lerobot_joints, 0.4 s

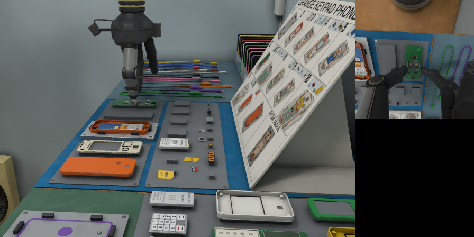R joints 8 49 20 106 -31 30 -58, 700 80 50, 1 0 -100, 0 100 0, 32, tips 0 -29 176, 30 124 158, 0 26 178, -30 124 157. Torso joints 573. Camera 866 -776 293, -7 93 -35, 100 7 0
{"j1.pos": 8.1, "j2.pos": 49.2, "j3.pos": 19.8, "j4.pos": 105.8, "j5.pos": -30.6, "j6.pos": 29.9, "j7.pos": -57.9, "grip.pos": 21, "thumb_x.pos": 0.0, "thumb_y.pos": -28.6, "thumb_z.pos": 176.0, "index_x.pos": 30.3, "index_y.pos": 123.9, "index_z.pos": 157.8, "middle_x.pos": 0.0, "middle_y.pos": 26.4, "middle_z.pos": 178.2, "ring_x.pos": -30.3, "ring_y.pos": 124.3, "ring_z.pos": 156.8, "t1.pos": 572.8}

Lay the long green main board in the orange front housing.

{"j1.pos": 7.5, "j2.pos": 50.8, "j3.pos": 18.8, "j4.pos": 105.4, "j5.pos": -31.2, "j6.pos": 28.6, "j7.pos": -57.4, "grip.pos": 21, "thumb_x.pos": 0.0, "thumb_y.pos": -28.7, "thumb_z.pos": 176.0, "index_x.pos": 30.3, "index_y.pos": 124.2, "index_z.pos": 157.5, "middle_x.pos": 0.0, "middle_y.pos": 26.5, "middle_z.pos": 178.2, "ring_x.pos": -30.3, "ring_y.pos": 124.4, "ring_z.pos": 156.7, "t1.pos": 572.8}
